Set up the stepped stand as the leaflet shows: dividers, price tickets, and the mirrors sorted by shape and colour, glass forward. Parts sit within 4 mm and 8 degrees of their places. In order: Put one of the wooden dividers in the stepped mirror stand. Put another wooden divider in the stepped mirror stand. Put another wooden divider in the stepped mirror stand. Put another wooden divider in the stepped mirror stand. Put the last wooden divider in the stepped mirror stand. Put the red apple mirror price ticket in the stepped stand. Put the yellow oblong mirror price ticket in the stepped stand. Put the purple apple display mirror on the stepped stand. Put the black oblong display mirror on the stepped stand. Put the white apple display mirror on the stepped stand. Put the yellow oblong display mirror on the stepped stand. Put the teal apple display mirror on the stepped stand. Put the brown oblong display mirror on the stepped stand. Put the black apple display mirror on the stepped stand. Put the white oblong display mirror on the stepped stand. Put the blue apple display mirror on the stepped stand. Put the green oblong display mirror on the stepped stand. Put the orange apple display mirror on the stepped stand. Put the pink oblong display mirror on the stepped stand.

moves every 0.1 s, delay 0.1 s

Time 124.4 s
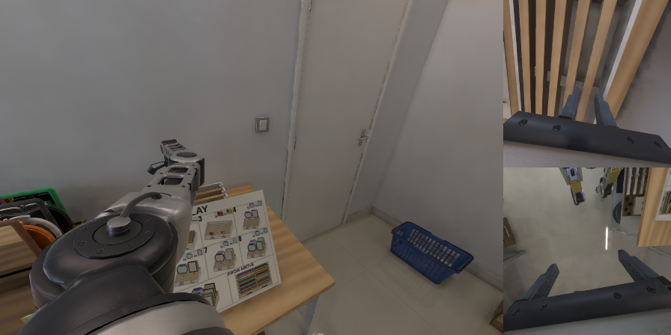C525 R575543245500600500442500581110e600501179 L419606406500600500457500591028e458548346 E555525

L488489477e519503502
L481500465
L476506457
L476510456
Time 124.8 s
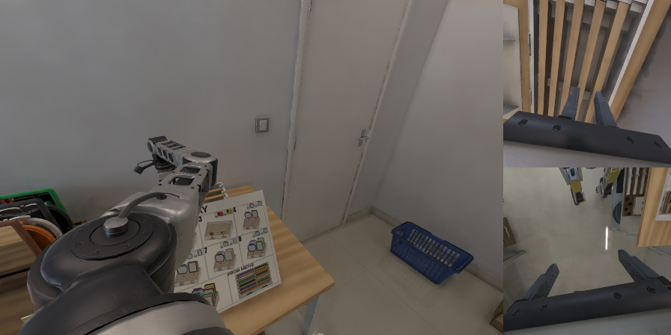C525 R575543245500600500442500581110e600501179 L413603394500600500458500591028e466548346 E555525

L478511459
L482510467
L487508476
L493505487
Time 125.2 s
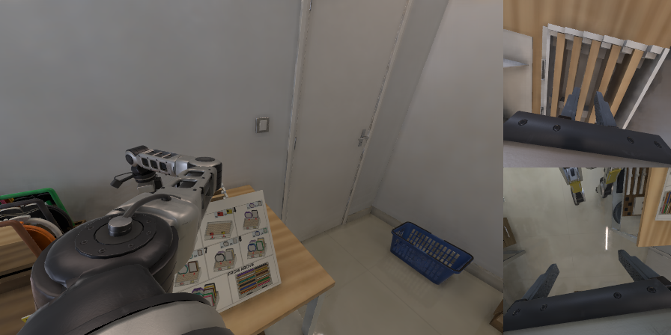C525 R575543245500600500442500581110e600501179 L405607378500600501458500591028e469551346 E555525

hold
hold
hold
hold
B498500501
